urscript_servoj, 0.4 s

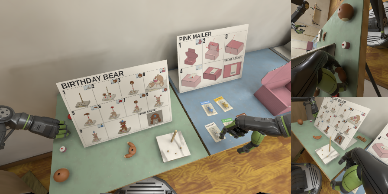R joints -20 42 32 125 94 -96 -21, 254 -293 152, -30 32 -90, 71 70 1, 32, tips 15 14 124, 15 79 125, 6 44 75, -10 40 66, -21 39 60. L joints -3 43 12 87 88 -95 -133, 358 380 15, 43 -20 -88, 42 91 0, 24, tips 15 -19 124, 15 -72 125, 6 -44 73, -10 -40 65, -21 -39 58. Torso joints 468. Base. Head 0 53. Camera 94 0 628, 60 0 -80, 0 -100 0
servoj([-0.3452, 0.7263, 0.5599, 2.1767, 1.6392, -1.6764, -0.3579]) # right
rq_move(171) # right
set_thumb([0.015, 0.014, 0.124]) # right
set_index([0.015, 0.079, 0.125]) # right
set_middle([0.006, 0.044, 0.075]) # right
set_ring([-0.010, 0.040, 0.066]) # right
set_little([-0.021, 0.039, 0.060]) # right
servoj([-0.0600, 0.7518, 0.2099, 1.5154, 1.5394, -1.6519, -2.3136]) # left
rq_move(191) # left
set_thumb([0.015, -0.019, 0.124]) # left
set_index([0.015, -0.072, 0.125]) # left
set_middle([0.006, -0.044, 0.073]) # left
set_ring([-0.010, -0.040, 0.065]) # left
set_little([-0.021, -0.039, 0.058]) # left
set_torso([0.468])
set_base([0.000, 0.000, 0.0000])
set_head([0.0000, 0.9291])

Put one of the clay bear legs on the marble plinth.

set_middle([0.006, 0.043, 0.074]) # right
set_ring([-0.010, 0.040, 0.067]) # right
servoj([-0.0637, 0.7684, 0.2286, 1.5534, 1.5588, -1.6696, -2.2748]) # left
rq_move(231) # left
set_thumb([0.016, -0.025, 0.123]) # left
set_index([0.016, -0.066, 0.124]) # left
set_middle([0.006, -0.044, 0.069]) # left
set_ring([-0.010, -0.040, 0.060]) # left
set_little([-0.020, -0.040, 0.055]) # left
set_base([0.000, 0.000, 0.0001])
